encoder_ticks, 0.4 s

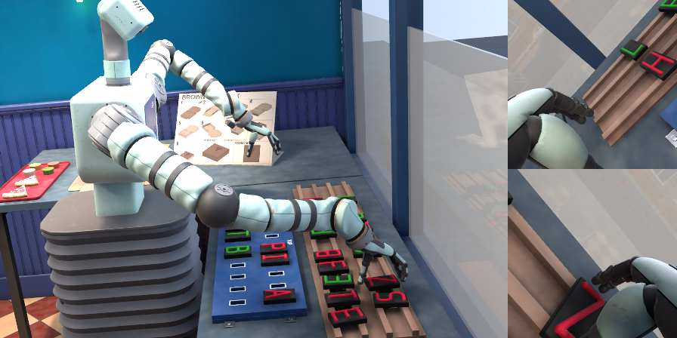R joints 51 44 -54 64 62 -49 43, 620 -283 32, 0 0 -100, 100 8 0, 81, tips 13 -9 104, 18 88 104, 3 88 105. L joints 31 109 -59 126 52 -33 75, 377 420 158, 1 0 -100, -100 0 -1, 81, tips 13 9 104, 18 -87 105, 3 -89 105. Torso joints 308. Base. Camera 349 -1604 743, 0 95 -30, 100 -2 -8
2624,2552,1430,2775,2752,1488,2537,81,13,-9,104,18,88,104,3,88,105,2402,3285,1377,3483,2644,1677,2896,81,13,9,104,18,-87,105,3,-89,105,308,0,0,2048

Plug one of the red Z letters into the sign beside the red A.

2624,2548,1430,2769,2750,1492,2535,66,13,2,105,18,75,105,3,77,105,2402,3285,1377,3483,2644,1677,2896,81,13,9,104,18,-88,105,4,-89,105,308,0,0,2048
